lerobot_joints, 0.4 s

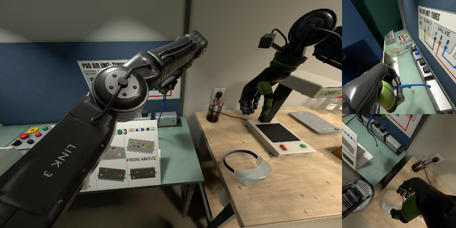R joints 128 55 -102 91 -65 99 -153, 418 -275 355, -50 0 -86, 84 25 -49, 45, tips 15 17 124, 21 77 125, 4 77 125, -13 77 122, -27 80 109. L joints 115 -19 -114 23 95 -116 142, 588 28 341, 32 1 -95, 28 -96 8, 0, tips 18 -35 106, 20 -50 108, 6 -45 63, -10 -43 56, -22 -42 51. Torso joints 443. Base. Head 0 37. Camera 111 -3 577, 80 1 -60, 1 -100 0
{"right_j1.pos": 128.0, "right_j2.pos": 54.7, "right_j3.pos": -101.5, "right_j4.pos": 91.1, "right_j5.pos": -64.6, "right_j6.pos": 99.1, "right_j7.pos": -153.2, "right_grip.pos": 47, "right_thumb_x.pos": 15.0, "right_thumb_y.pos": 16.7, "right_thumb_z.pos": 124.4, "right_index_x.pos": 20.8, "right_index_y.pos": 76.8, "right_index_z.pos": 125.0, "right_middle_x.pos": 4.3, "right_middle_y.pos": 76.9, "right_middle_z.pos": 125.4, "right_ring_x.pos": -12.5, "right_ring_y.pos": 77.4, "right_ring_z.pos": 121.7, "right_little_x.pos": -27.2, "right_little_y.pos": 79.7, "right_little_z.pos": 109.3, "left_j1.pos": 115.2, "left_j2.pos": -19.0, "left_j3.pos": -114.4, "left_j4.pos": 23.1, "left_j5.pos": 94.8, "left_j6.pos": -116.3, "left_j7.pos": 142.2, "left_grip.pos": 0, "left_thumb_x.pos": 17.5, "left_thumb_y.pos": -34.6, "left_thumb_z.pos": 106.4, "left_index_x.pos": 20.3, "left_index_y.pos": -49.8, "left_index_z.pos": 107.6, "left_middle_x.pos": 6.5, "left_middle_y.pos": -44.9, "left_middle_z.pos": 62.6, "left_ring_x.pos": -10.0, "left_ring_y.pos": -43.2, "left_ring_z.pos": 55.6, "left_little_x.pos": -22.0, "left_little_y.pos": -41.9, "left_little_z.pos": 50.7, "t1.pos": 443.4, "forward.pos": 0.0, "left.pos": 0.0, "turn_left.pos": 0.0, "pan.pos": 0.3, "tilt.pos": 37.0}

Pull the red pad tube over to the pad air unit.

{"right_j1.pos": 128.0, "right_j2.pos": 54.7, "right_j3.pos": -101.5, "right_j4.pos": 91.1, "right_j5.pos": -64.6, "right_j6.pos": 99.1, "right_j7.pos": -153.2, "right_grip.pos": 47, "right_thumb_x.pos": 15.0, "right_thumb_y.pos": 16.8, "right_thumb_z.pos": 124.4, "right_index_x.pos": 21.4, "right_index_y.pos": 77.3, "right_index_z.pos": 125.0, "right_middle_x.pos": 4.7, "right_middle_y.pos": 77.1, "right_middle_z.pos": 125.3, "right_ring_x.pos": -12.7, "right_ring_y.pos": 77.0, "right_ring_z.pos": 121.8, "right_little_x.pos": -27.2, "right_little_y.pos": 79.0, "right_little_z.pos": 109.2, "left_j1.pos": 115.5, "left_j2.pos": -18.3, "left_j3.pos": -114.1, "left_j4.pos": 24.6, "left_j5.pos": 95.1, "left_j6.pos": -116.3, "left_j7.pos": 143.1, "left_grip.pos": 0, "left_thumb_x.pos": 18.1, "left_thumb_y.pos": -41.8, "left_thumb_z.pos": 102.3, "left_index_x.pos": 20.8, "left_index_y.pos": -41.8, "left_index_z.pos": 102.4, "left_middle_x.pos": 6.5, "left_middle_y.pos": -44.6, "left_middle_z.pos": 63.2, "left_ring_x.pos": -9.9, "left_ring_y.pos": -42.8, "left_ring_z.pos": 55.8, "left_little_x.pos": -21.5, "left_little_y.pos": -41.6, "left_little_z.pos": 50.9, "t1.pos": 443.4, "forward.pos": -0.1, "left.pos": -0.1, "turn_left.pos": 0.0, "pan.pos": 0.3, "tilt.pos": 37.0}
